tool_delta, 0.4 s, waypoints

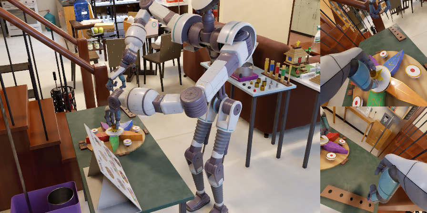R -333 855 2063, 0 100 -1, -93 0 -36, 23, tips 24 28 133, 25 89 135, 8 55 93. L -305 918 1673, 1 100 1, 61 0 -79, 34, tips 21 -31 153, 29 -85 154, 6 -85 154. Camera 1819, -1 43 90, 100 3 0

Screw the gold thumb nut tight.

R500500500500500500499t500500500i500500500m500500499 L502499500500500501492t500496500i500505500m500505500
